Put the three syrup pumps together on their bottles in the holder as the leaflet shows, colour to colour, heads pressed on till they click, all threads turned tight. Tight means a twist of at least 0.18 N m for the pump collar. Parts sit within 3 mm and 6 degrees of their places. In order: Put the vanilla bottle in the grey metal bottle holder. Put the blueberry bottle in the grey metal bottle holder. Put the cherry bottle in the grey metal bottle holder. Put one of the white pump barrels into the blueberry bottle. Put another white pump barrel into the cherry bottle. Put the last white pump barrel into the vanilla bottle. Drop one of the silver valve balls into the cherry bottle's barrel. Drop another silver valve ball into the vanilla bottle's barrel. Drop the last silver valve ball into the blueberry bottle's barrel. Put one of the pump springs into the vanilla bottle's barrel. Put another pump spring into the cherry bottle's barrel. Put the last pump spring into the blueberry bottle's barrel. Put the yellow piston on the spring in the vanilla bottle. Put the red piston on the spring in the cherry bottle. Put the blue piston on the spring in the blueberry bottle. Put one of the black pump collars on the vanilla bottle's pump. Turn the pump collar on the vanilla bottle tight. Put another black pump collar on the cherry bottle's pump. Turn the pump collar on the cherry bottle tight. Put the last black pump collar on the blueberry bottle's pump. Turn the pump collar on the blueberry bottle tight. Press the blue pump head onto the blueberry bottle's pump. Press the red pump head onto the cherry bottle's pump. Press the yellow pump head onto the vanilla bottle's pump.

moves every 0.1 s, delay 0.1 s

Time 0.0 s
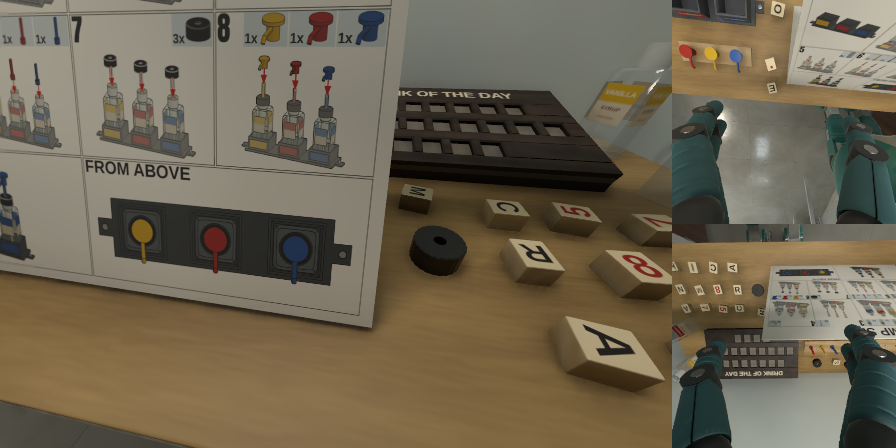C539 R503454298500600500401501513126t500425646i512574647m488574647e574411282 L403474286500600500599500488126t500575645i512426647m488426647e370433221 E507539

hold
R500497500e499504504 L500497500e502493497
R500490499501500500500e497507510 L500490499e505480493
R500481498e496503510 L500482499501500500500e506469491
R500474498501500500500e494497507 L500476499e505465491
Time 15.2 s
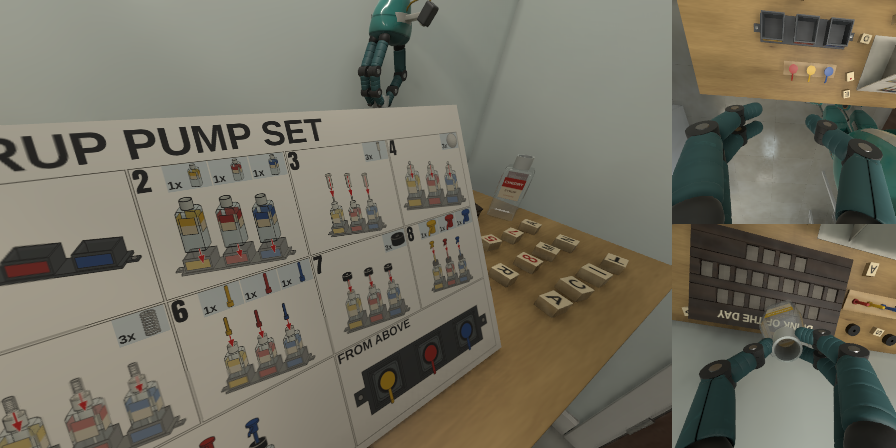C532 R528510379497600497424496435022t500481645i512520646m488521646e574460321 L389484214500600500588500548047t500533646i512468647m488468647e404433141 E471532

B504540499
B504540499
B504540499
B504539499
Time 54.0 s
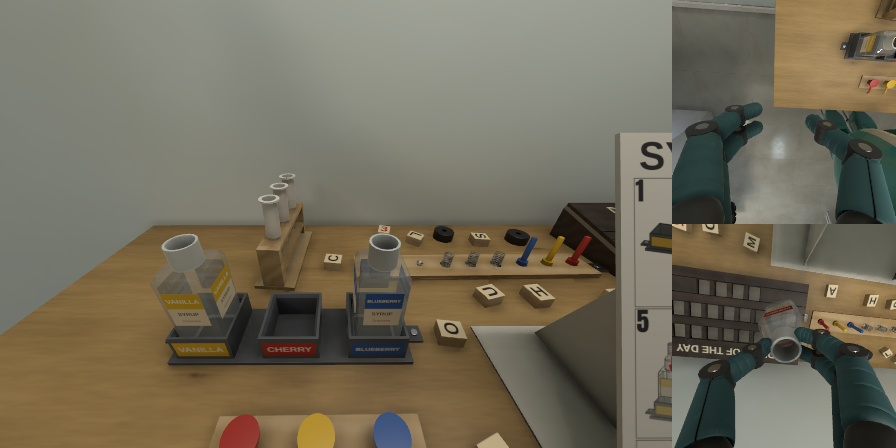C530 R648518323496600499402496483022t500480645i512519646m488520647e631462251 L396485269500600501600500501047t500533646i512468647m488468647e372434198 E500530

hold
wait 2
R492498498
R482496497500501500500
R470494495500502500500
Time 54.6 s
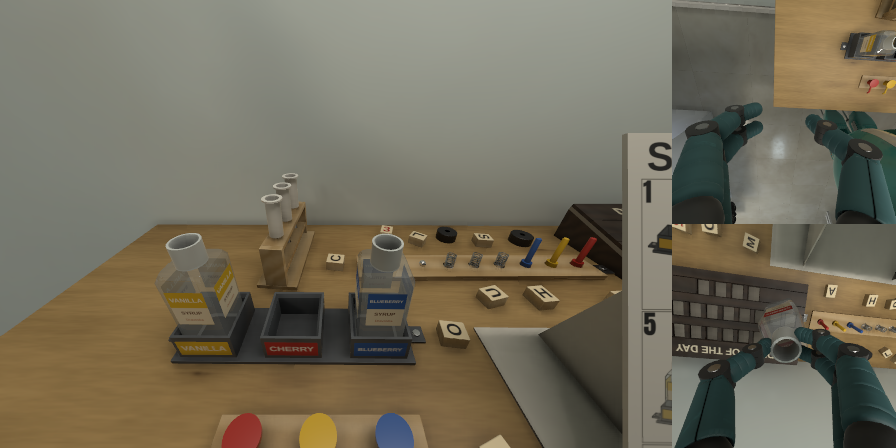C530 R647518322496600499401496484022t500480645i512519646m488520647e631462250 L396485270500600501600500500047t500533646i512468647m488468647e372433199 E500530

R460493493500503500500
R454491492500503500500
R450491491499503501500
R449491491499503501500
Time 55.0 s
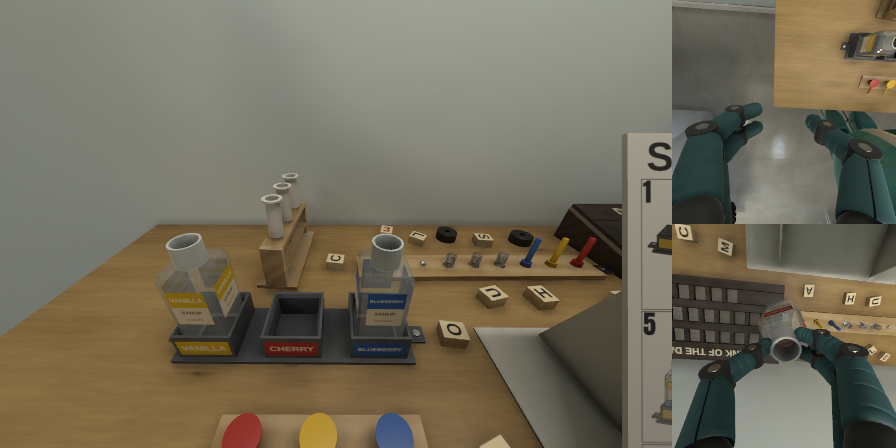C530 R631515319497600500401497488022t500480645i512519646m488520647e634459245 L396485270500600501600500500047t500533646i512468647m488468647e372434199 E500530

R449490492500503501500e498493502
R449490492500504501500e497493503
R449490491500504501500
R449491491499503500500
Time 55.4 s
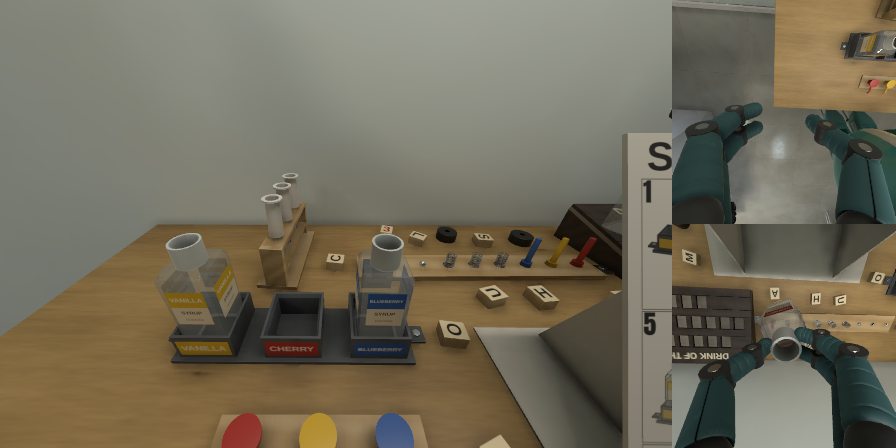C530 R608511316497600500400497493022t500480645i512519646m488520647e633457245 L396485270500600501600500500047t500533646i512468647m488468647e372434199 E500530

R450491492499503500500
R450490492500503501500
R449491491500503501500
R449491491500503501500e485497521
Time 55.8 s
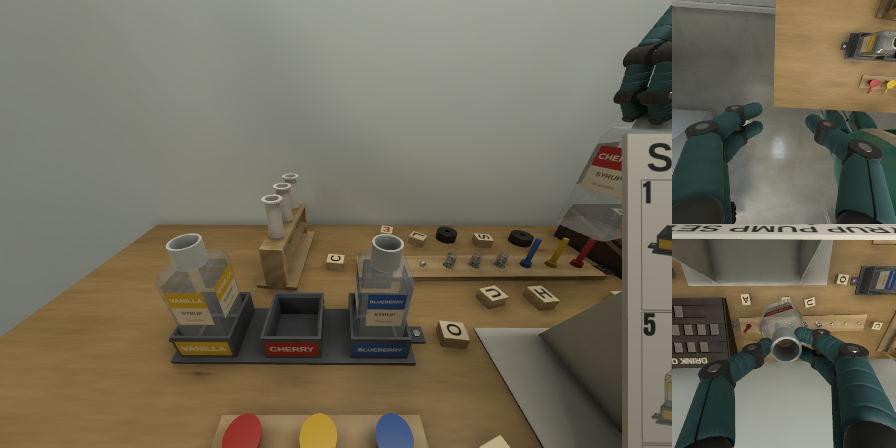C530 R586507312497600500400497498022t500480645i512519646m488520647e630456251 L396485270500600500600500500047t500533646i512468647m488468647e372434199 E500530

R450490492499504501500e482495523
R450491492499504500500
R450492491500503500500
R449490491500503501500
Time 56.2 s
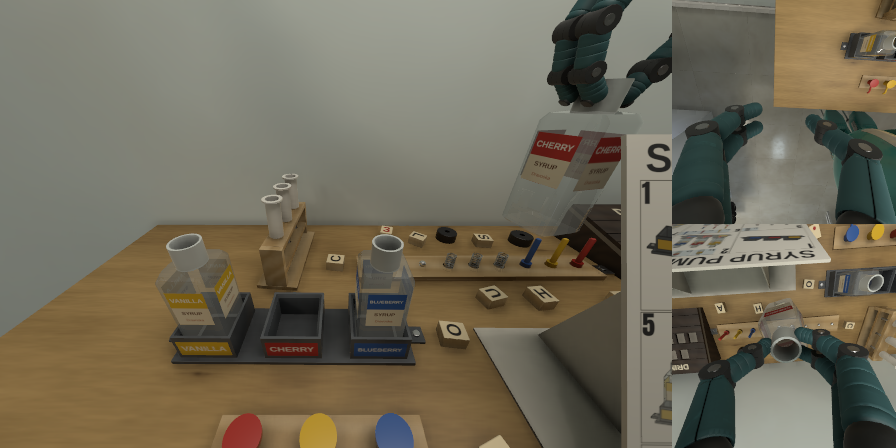C530 R563503309497600500400497503022t500480645i512519646m488520647e622455262 L396485270500600501600500500047t500533646i512468647m488468647e372434199 E500530

R450490491500503501500
R450492492500503500500
R449493492500503500500e464492524
R449494492499504501500e462491522
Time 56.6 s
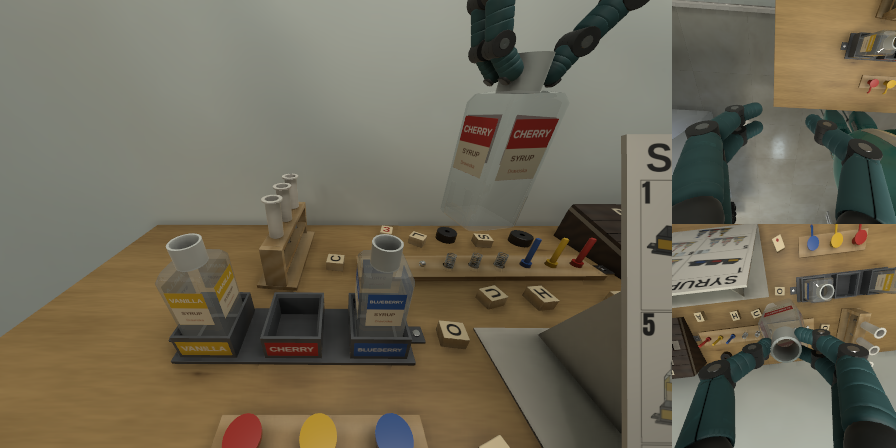C530 R540499305497600501400497508022t500480645i512519646m488520647e608454273 L396485270500600501600500500047t500533646i512468647m488468647e372434199 E500530

R449495491500504501500
R449497491500503500500
R449498492500503500500
R451507492500503501500
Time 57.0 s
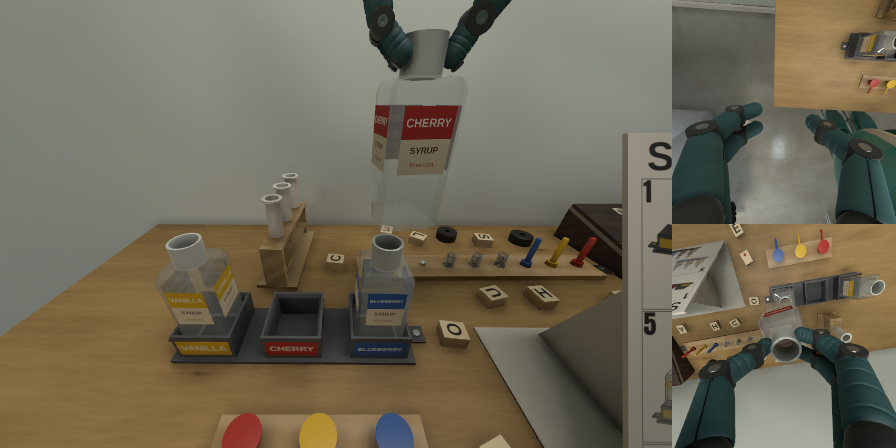C530 R517496301497600500401497513022t500480645i512519646m488520647e590450283 L396485270500600501600500500047t500533646i512468647m488468647e372433199 E500530

R455516493500503501500
R466530495500503500500
R477542497500503500500e481518507
R482547497500503501500e486521505
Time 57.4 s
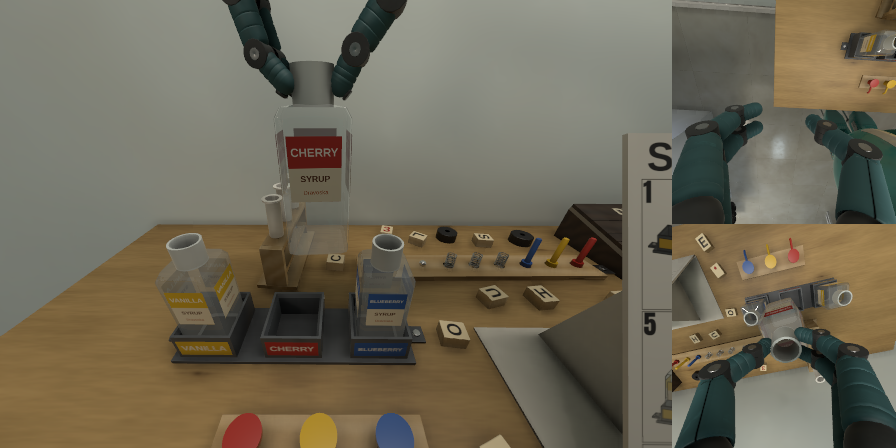C530 R498504299497600500402497518022t500480645i512519646m488520647e574453288 L396485270500600501600500500047t500533646i512468647m488468647e372434199 E500530

R485544497500503501500
R490535498
R495526499500502500500
R498514501
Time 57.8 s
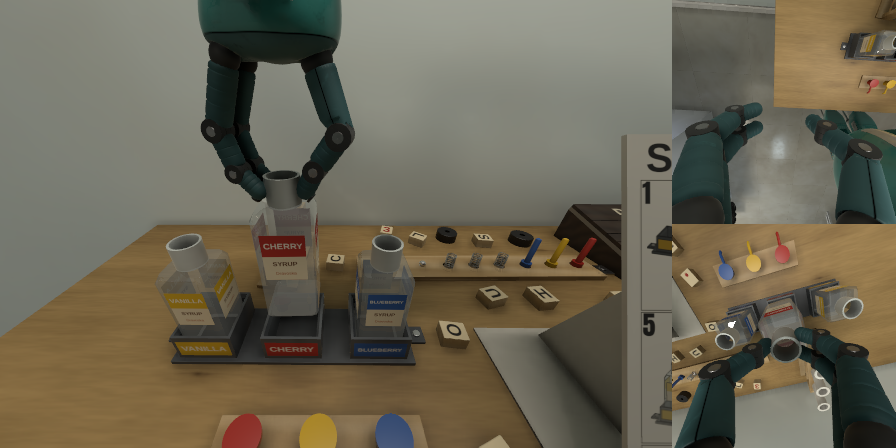C530 R492523297497600500402497522022t500480645i512519646m488520647e568463290 L396485270500600501600500500047t500533646i512468647m488468647e372434199 E500530

hold
R500501500
hold
hold
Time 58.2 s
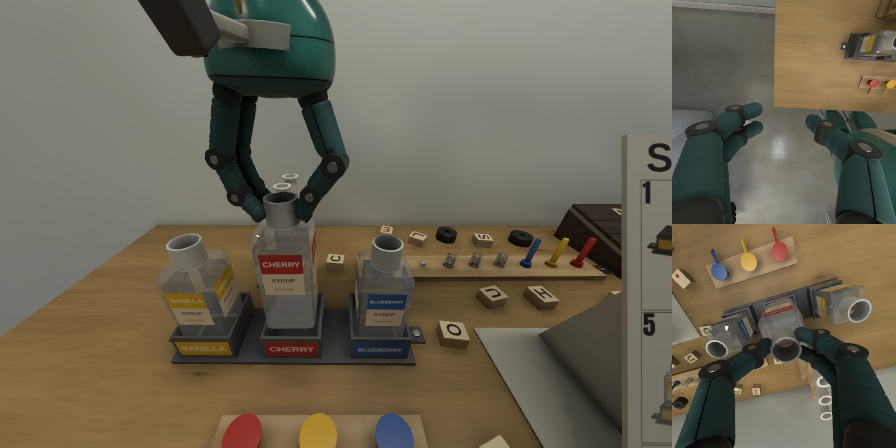C530 R491527298497600501403497523022t500480645i512519646m488520647e567465290 L396485270500600501600500500047t500533646i512468647m488468647e372434199 E500530

hold
R500506500
R500513500
R500520500500501501500
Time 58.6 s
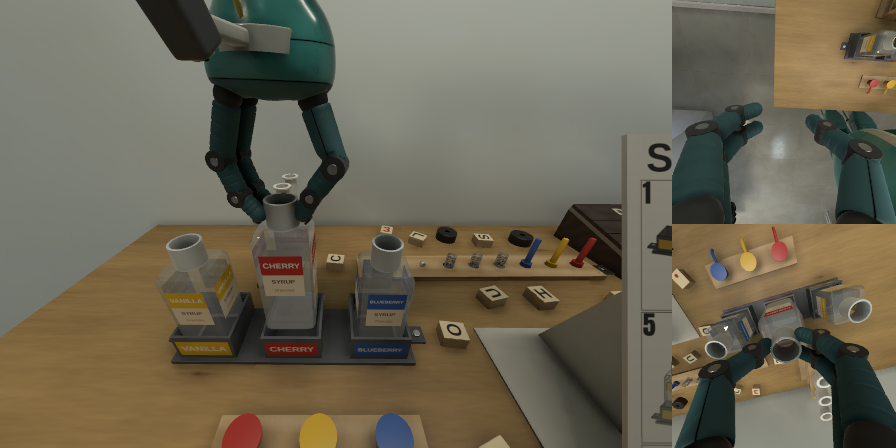C530 R491528298497600501403497523022t500480645i512519646m488520647e567466290 L396485270500600501600500500047t500533646i512468647m488468647e372434199 E500530

R500523500
R500519500
R500513500
R500507500
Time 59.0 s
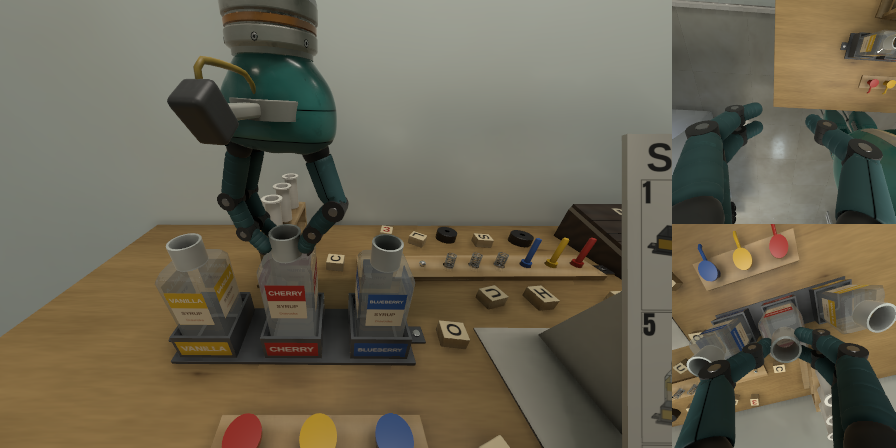C530 R491537297496600501403496524022t500480645i512519646m488520647e567471290 L396485270500600501600500500047t500533646i512468647m488468647e372434199 E500530

R500503500
R500501500
hold
hold
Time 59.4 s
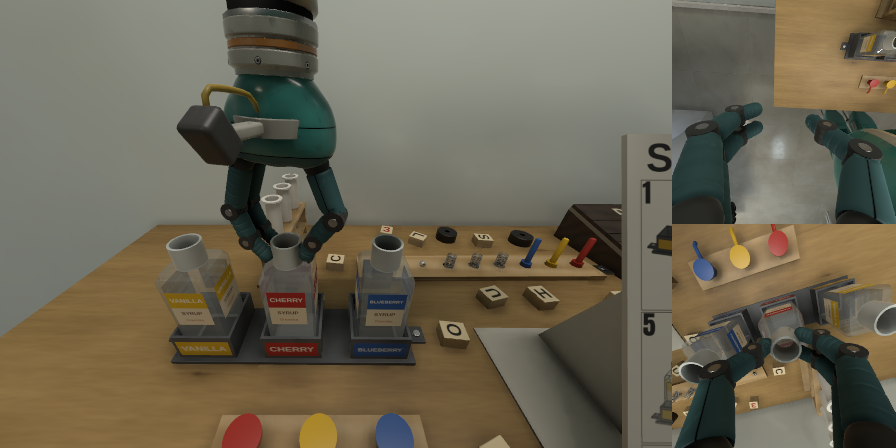C530 R491539298496600501403496524022t500480645i512519646m488520647e567472290 L396485270500600501600500500047t500533646i512468647m488468647e372434199 E500530

hold
Rt500508498i500494498m500493498
Rt500499500i500499500m500499500
Rt500499500i500502500m500502500
Rt500498500i500503500m500503500
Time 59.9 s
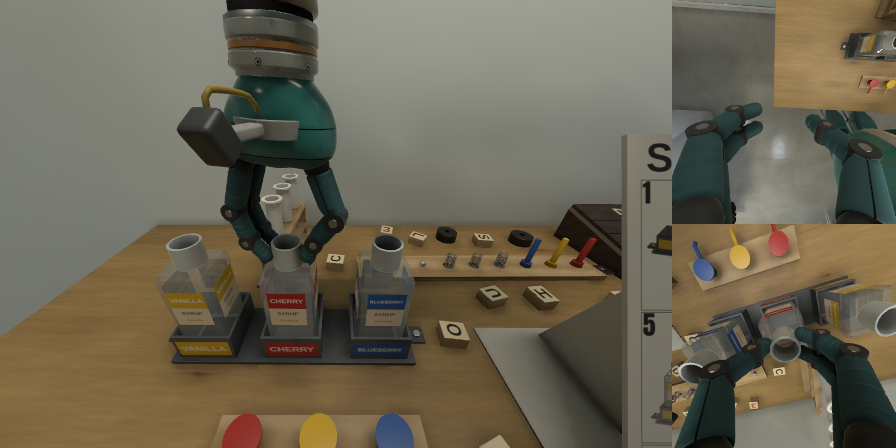C530 R491539297496600501403496524025t500478646i512520647m488520647e567472290 L396485270500600501600500500047t500533646i512468647m488468647e372434199 E500530

Rt500497500i500504500m500504500
Rt500492500i500508500m500508500
Rt500490500i500510500m500510500
hold
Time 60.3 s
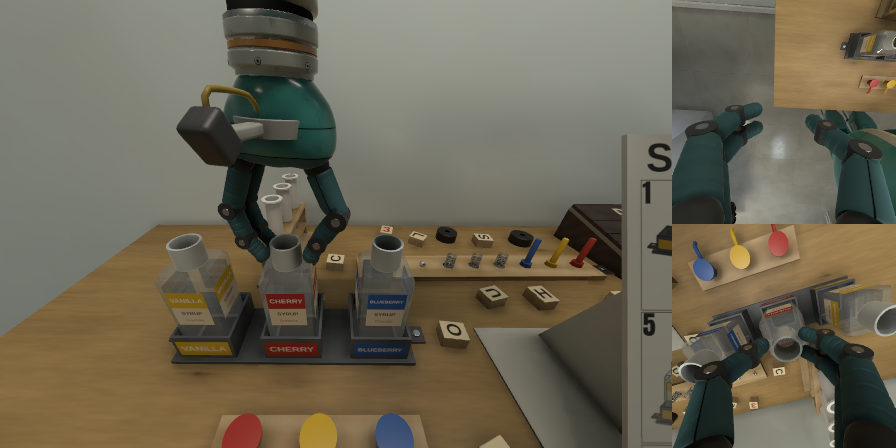C530 R491539297496600501403496524035t500473646i512525647m488526647e567472290 L396485270500600501600500500047t500533646i512468647m488468647e372434199 E500530

hold
hold
hold
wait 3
R500495500
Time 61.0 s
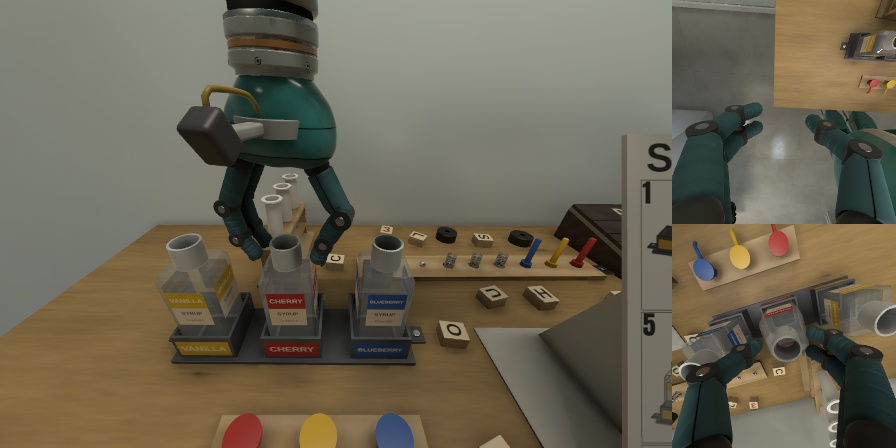C530 R491539297496600501403496524048t500467646i512532647m488532647e567472290 L396485270500600501600500500047t500533646i512468647m488468647e372434199 E500530

R500488500
R505479500
R514473501500500499500e513480499
R527474504
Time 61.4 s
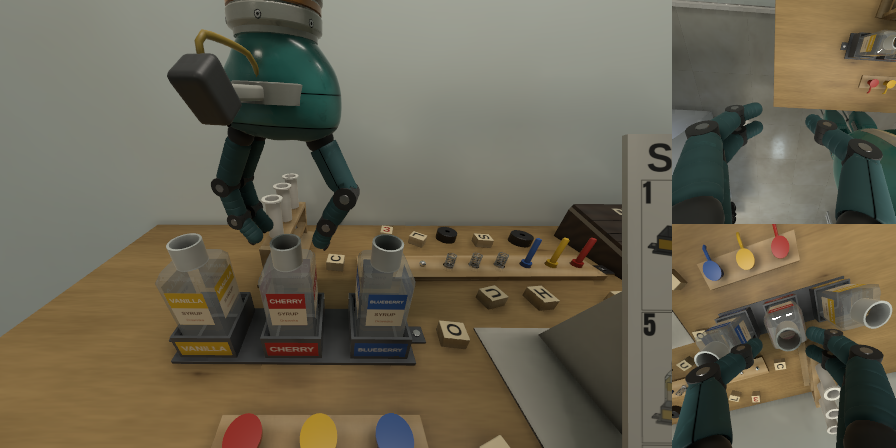C530 R493532298496600501403496524048t500467646i512532647m488532647e569470290 L396485270500600501600500500047t500533646i512468647m488468647e372434199 E500530

R540482505
R548488506
R550490507500500499500
R550492507
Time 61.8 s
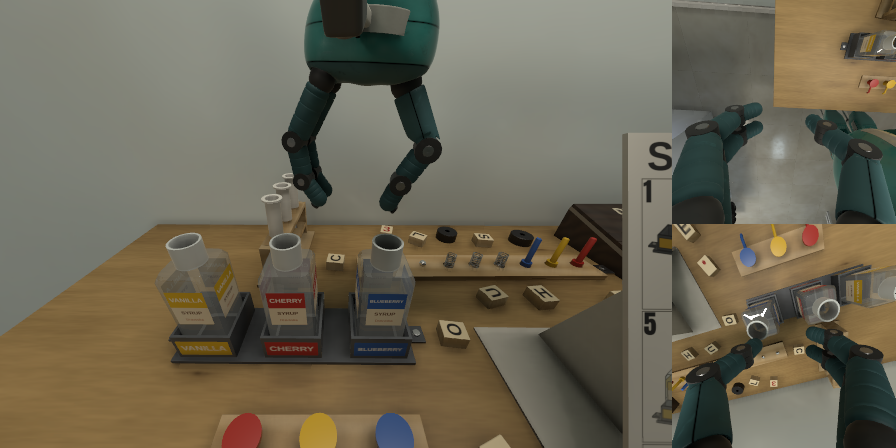C530 R511524300497600501403496524048t500467646i512532647m488532647e584463287 L396485270500600501600500500047t500533646i512468647m488468647e372433199 E500530

R549492507
R549492507e540491478
R550491507500500499500
R550491507
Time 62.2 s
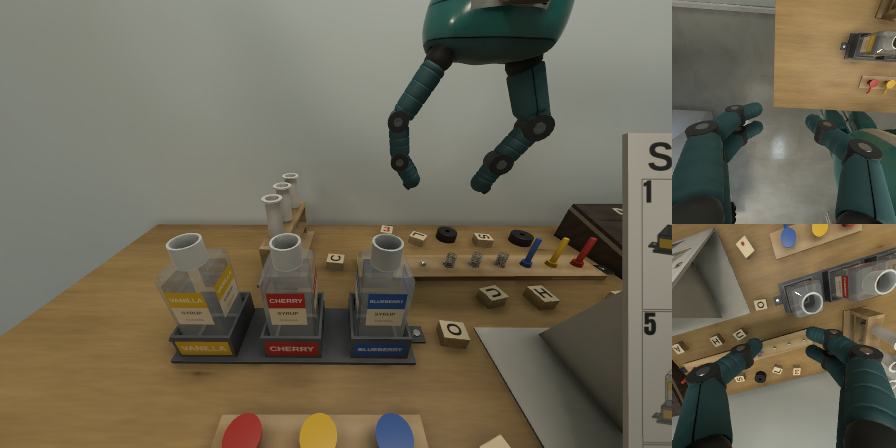C530 R533520303497600501403497524048t500467646i512532647m488532647e603461279 L396485270500600501600500500047t500533646i512468647m488468647e372434199 E500530

R549492507
R549491507500500499500
R549491507
R550492507
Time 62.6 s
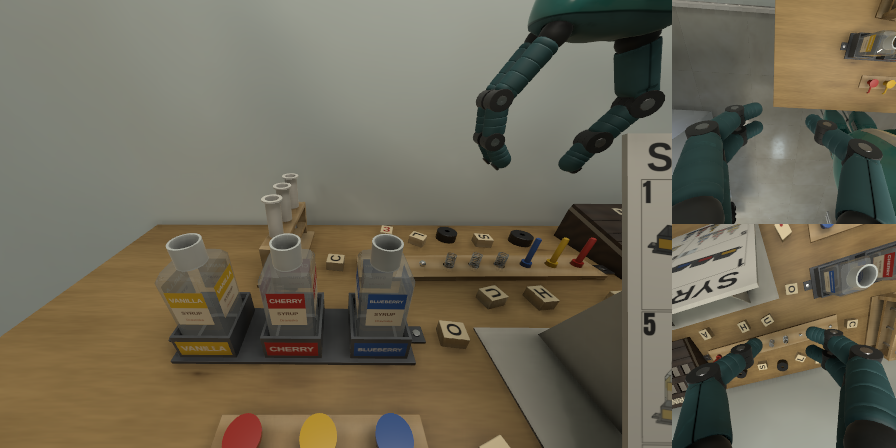C530 R555517306498600501403498524048t500467646i512532647m488532647e618458267 L396485270500600501600500500047t500533646i512468647m488468647e372434199 E500530

R550492507499500499500e520491473
R548492507
R546491506500500499500
R540494505
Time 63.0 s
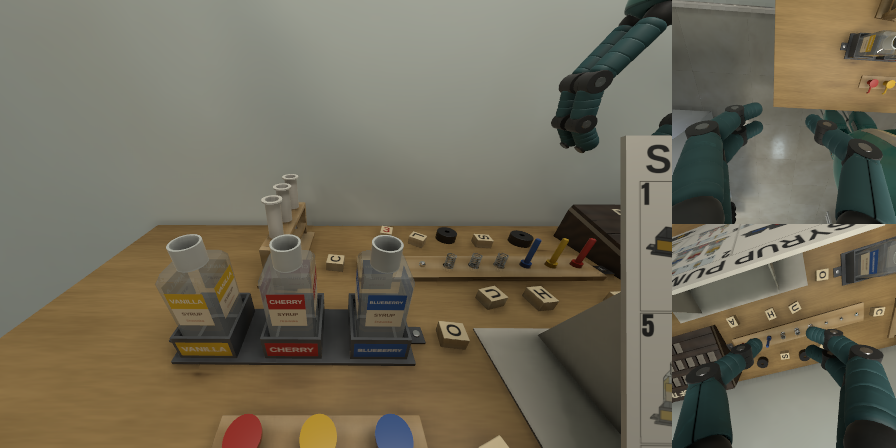C530 R577513308499600500403499523048t500467646i512532647m488532647e627455254 L396485270500600501600500500047t500533646i512468647m488468647e372434199 E500530

R531495504
R519497503500500499500
R508498502
R502499501
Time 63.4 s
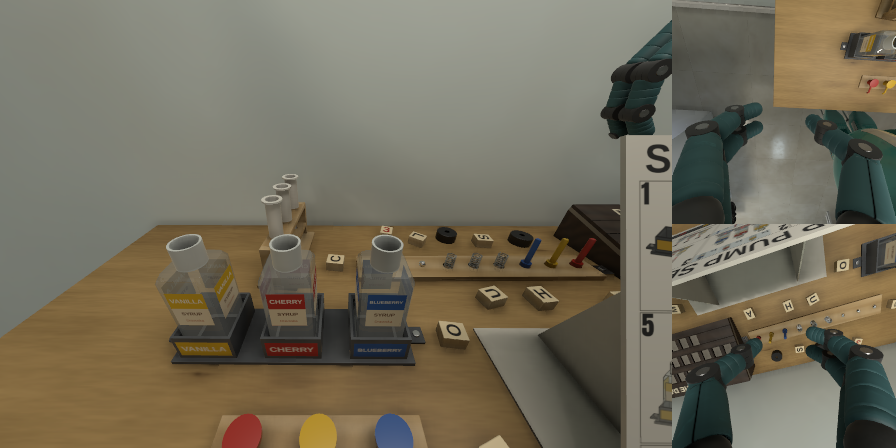C530 R589511310499600500403499523048t500467646i512532647m488532647e631454248 L396485270500600501600500500047t500533646i512468647m488468647e372434199 E500530

hold
hold
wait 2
L501501502
L502503506500500498500
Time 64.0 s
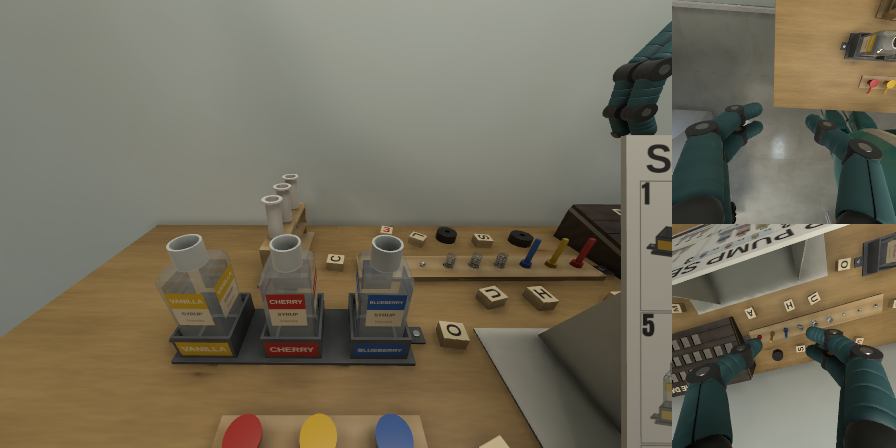C530 R589511310500600500403500523048t500467646i512532647m488532647e631454248 L396485270500600501600500500047t500533646i512468647m488468647e372434199 E500530

L503505511501500497500
L504506515501500497500e493511515
L507508518501501496500e491516520
L509510522501501495500
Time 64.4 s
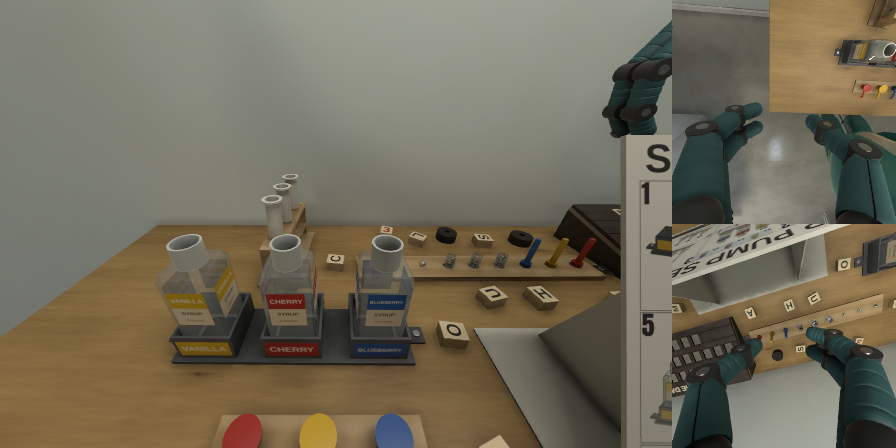C530 R589511310500600500403500523048t500467646i512532647m488532647e631454248 L398488275504600501600496500047t500533646i512468647m488468647e370437204 E500530

L512511526501501494500
L516512529500501494500
L520514532500502495500
L524516534500502495500e500520542
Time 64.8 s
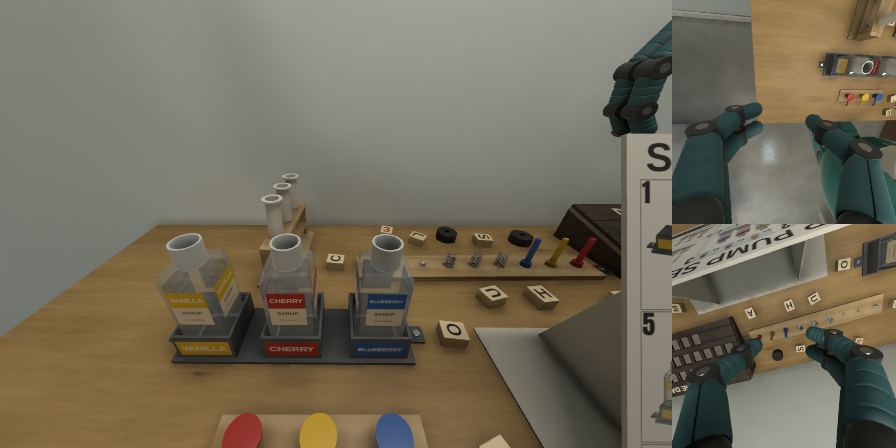C530 R589511310500600500403500523048t500467646i512532647m488532647e631454248 L404493287513599502599487498047t500533646i512468647m488468647e367444216 E500530

L529516535499502495500e505515543
L534515535499503496500
L537515534499504498500
L541516533499504499500e518514548
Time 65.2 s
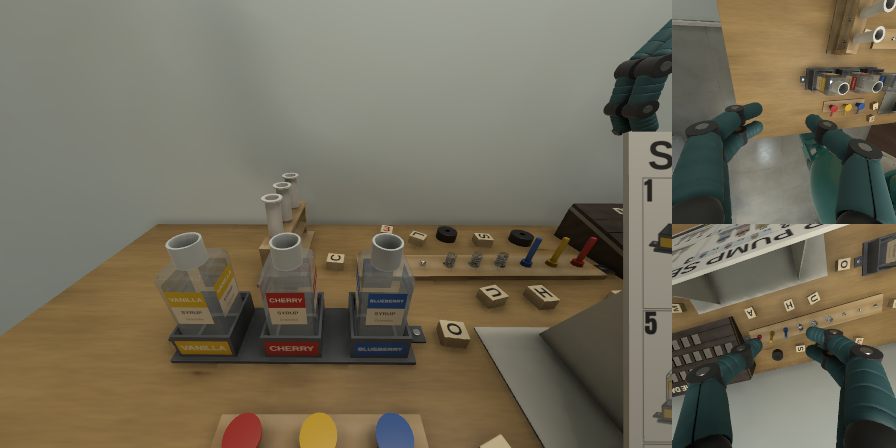C530 R589510310500600500403500523048t500467646i512532647m488532647e631454248 L418499302519598499598481494047t500533646i512468647m488468647e369452236 E500530

L545515531499504500500e524510548
L548514528499504501500e528507546
L549514525500505502500e531505543
L549512522501505503500e534503539
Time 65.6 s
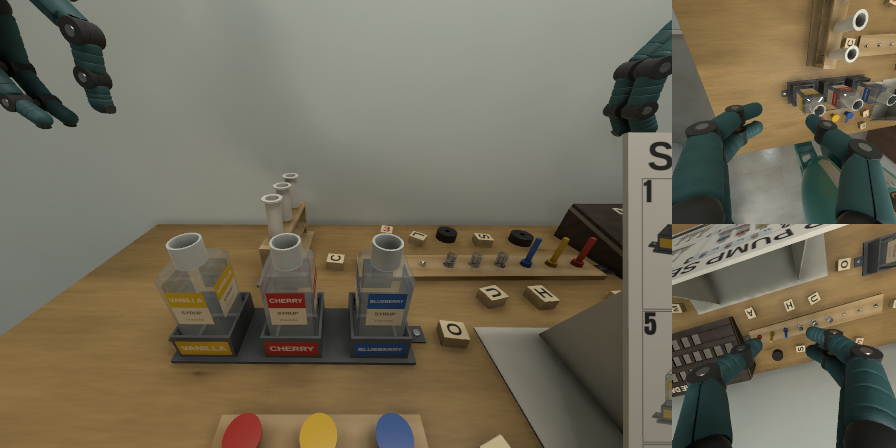C530 R589511310500600500403500523048t500467646i512532647m488532647e631454248 L438506316518598495597481488047t500533646i512468647m488468647e380457258 E500530

L548510518501504504500e536501535
L546509515501504505500e537499531
L543510512501504505500e537499527
L540508510502504505500e535497522
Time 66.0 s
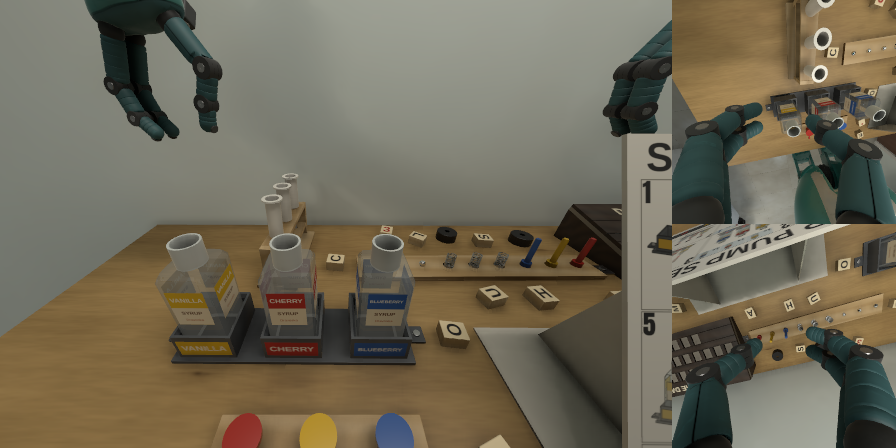C530 R589511310500600500403500523048t500467646i512532647m488532647e631454248 L459511323511599495597488481047t500533646i512468647m488468647e396458274 E500530

L536506507503504505500e532496518
L531506505503503505500e529497515
L526504504502503504500e525497511
L521503503502502503500e520497507
